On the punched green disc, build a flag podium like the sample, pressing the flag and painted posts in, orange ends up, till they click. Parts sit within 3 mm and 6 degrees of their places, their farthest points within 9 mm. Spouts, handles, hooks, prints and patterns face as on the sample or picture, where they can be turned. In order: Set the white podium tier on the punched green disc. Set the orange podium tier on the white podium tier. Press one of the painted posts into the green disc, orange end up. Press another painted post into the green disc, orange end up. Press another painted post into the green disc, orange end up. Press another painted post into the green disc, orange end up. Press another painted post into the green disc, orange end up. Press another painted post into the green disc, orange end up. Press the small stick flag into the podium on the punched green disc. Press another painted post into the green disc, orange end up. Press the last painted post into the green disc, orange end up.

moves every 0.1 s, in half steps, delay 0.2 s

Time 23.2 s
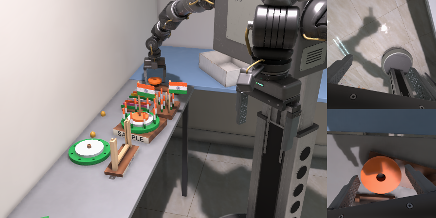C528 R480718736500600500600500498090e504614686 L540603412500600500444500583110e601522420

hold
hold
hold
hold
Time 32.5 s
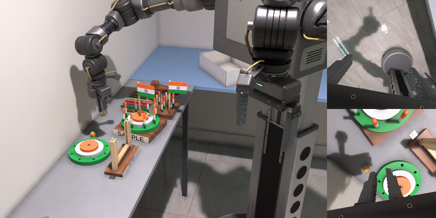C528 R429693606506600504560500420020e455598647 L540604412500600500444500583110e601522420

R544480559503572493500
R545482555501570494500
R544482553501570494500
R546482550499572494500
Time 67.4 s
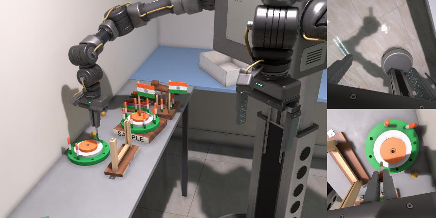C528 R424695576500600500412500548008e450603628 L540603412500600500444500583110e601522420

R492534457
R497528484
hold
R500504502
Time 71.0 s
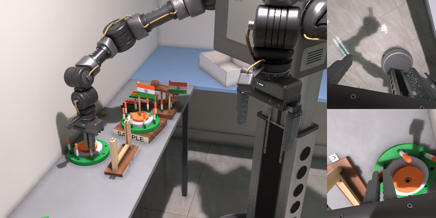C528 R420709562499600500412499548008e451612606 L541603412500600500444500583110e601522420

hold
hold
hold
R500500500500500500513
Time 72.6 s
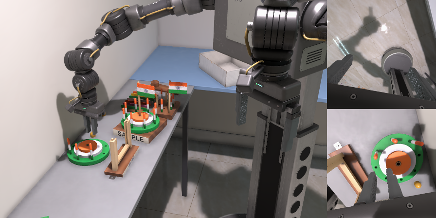C528 R422694571499600500412500547021e448604618 L540604412500600500444500583110e601522420

R529470613e526468607
R534472607
R540476606
R548480605
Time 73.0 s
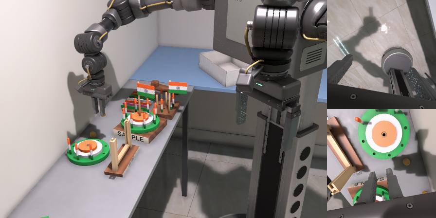C528 R428687594499600500412500547021e452596641 L540603412500600500444500583110e601522420

R554486604
R560488601
R565492598
R571496595
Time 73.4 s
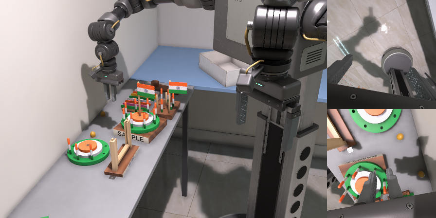C528 R438683616499600500412500547021e462589662 L540603412500600500444500583110e601522420

R574498590
R577500587
R583504584
R586510579498504500500
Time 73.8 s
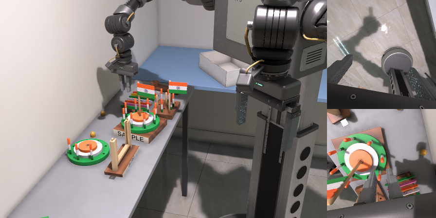C528 R452682635500600500412500547021e475581678 L540603412500600500444500583110e601522420

R584512570494510503500
R578512557489516506500
R567512540483522509500e558458528
R555512530480528514500e551464523
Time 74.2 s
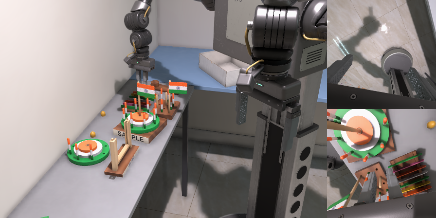C528 R470684651498600497414500551021e489570689 L540603412500600500444500583110e601522420

R547512524481530516500e542478517
R543512522481530516500e529486511
R543514520481532518500 L500502500
R545514522483532519500e498516500
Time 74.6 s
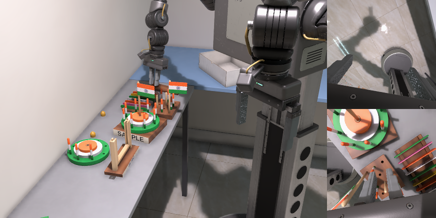C528 R482687657487598486426500567021e499562693 L540603412500600500444500583110e601522420

R547518522485528519500e468536490
R548520526487526517500e441568477
R552528529490518512500e426600465
R554536528495510507500e438618463
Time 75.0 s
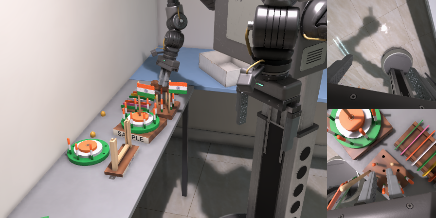C528 R492690662471594480441500581021e499565693 L541604412500600500444500583110e601522420

R544540520e466608470
R524536510499502504500e491576483
R511524502
hold
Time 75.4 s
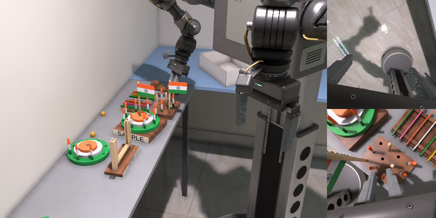C528 R501698667466592478447500585021e487585687 L540604412500600500444500583110e601522420

hold
hold
R498500500
hold
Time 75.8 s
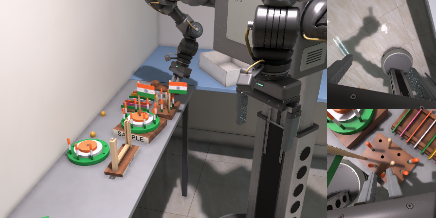C528 R502700667465591478447500585021e487591686 L540604412500600500444500583110e601522420

R500502500
R500508500
R500520500
R500534500e506526497
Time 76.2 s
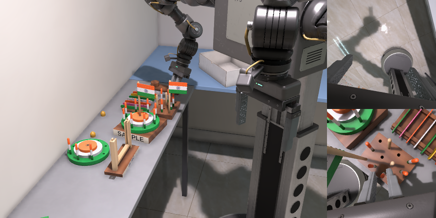C528 R502700667465591478447500585021e487591686 L540603412500600500444500583110e601522420

R500540500
R502532502
R500520500
hold
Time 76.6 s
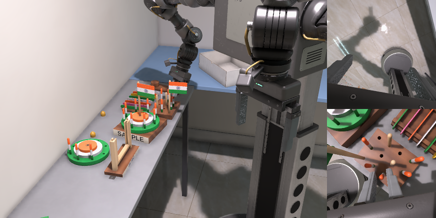C528 R502707667465591478447500585021e488596685 L540604412500600500444500583110e601522420

hold
hold
hold
R500500502500500500480
hold
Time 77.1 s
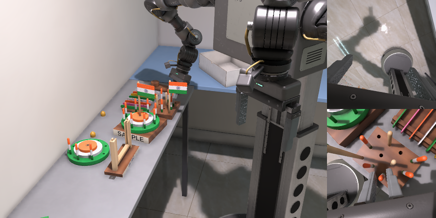C528 R502708667465591478447500585021e488598684 L540604412500600500444500583110e601522420

hold
hold
R500498498
R500488500e501482508
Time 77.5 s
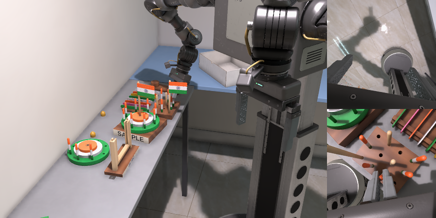C528 R502708668465591478447500585008e488598684 L540604412500600500444500583110e601522420

R500476500e505468513
R500460500e505456515
R498442498500502500500e503440516
R491420496500504500500
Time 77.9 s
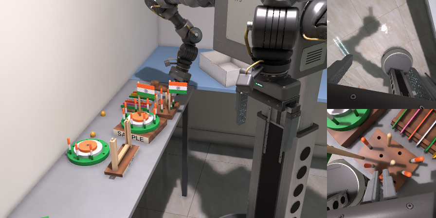C528 R502705667465591479447500585008e489595685 L540603412500600500444500583110e601522420

R476404492500506500500
R455404486498508500500
R435416478498508500500
R415436469498508500500
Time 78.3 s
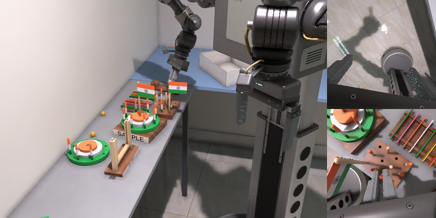C528 R499688666464591480450499587008e488579688 L540603412500600500444500583110e601522420

R402460466500510500500
R394478465500510498500
R391490463500510498500
R391498461500512500500
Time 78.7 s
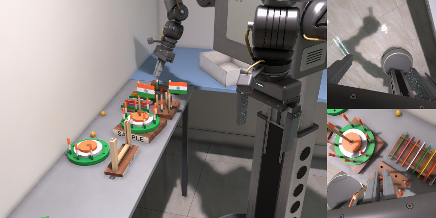C528 R481676660463591482456500590008e490556687 L541604412500600500444500583110e601522420

R391500460500512500500
R393500453500512500500
R397498448500512500500
R401498441500512500500
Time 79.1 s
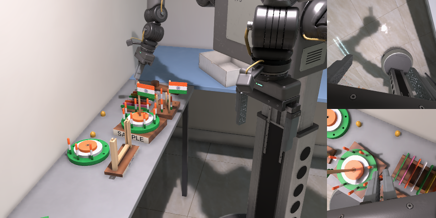C528 R458676652462591485464500593008e489553686 L540604412500600500444500583110e601522420

R405498437502512500500
R410498431502512500500
R415498426500512500500
R418500420500510500500
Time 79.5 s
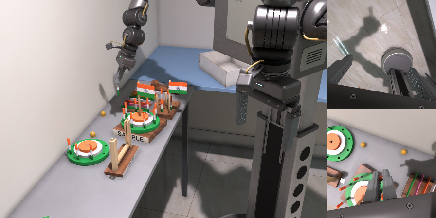C528 R437675639461591489472500596008e484562685 L540604412500600500444500583110e601522420

R423500417502510500500
R428500412502510500500
R432500407502510502500
R436502406502508502500
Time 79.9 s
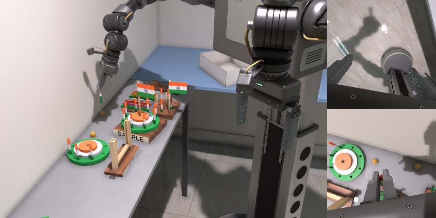C528 R420675622460591491480500598008e477584680 L540603412500600500444500583110e601522420

R438508406500506500500e445568404
R440520406500506500500
R443538411
R453564425
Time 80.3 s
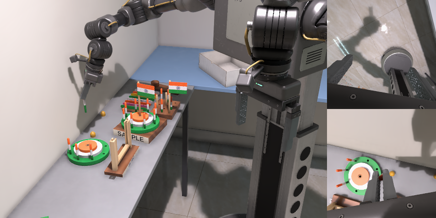C528 R407676602460591493485501599008e466603662 L540603412500600500444500583110e601522420

R463582442
R477592466
R487586484
R495566497
